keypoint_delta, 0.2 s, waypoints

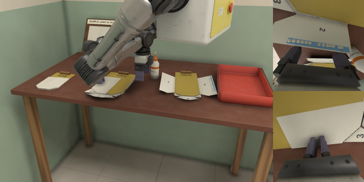R -191 497 1171, 18 98 -6, -29 0 -96, 15. L 29 440 1109, 0 100 0, 31 0 95, 94. Base. Camera 516, 0 43 90, 100 0 0

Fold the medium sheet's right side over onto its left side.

R502505500501500496504500505 L461489513498499501498501501 B500500500
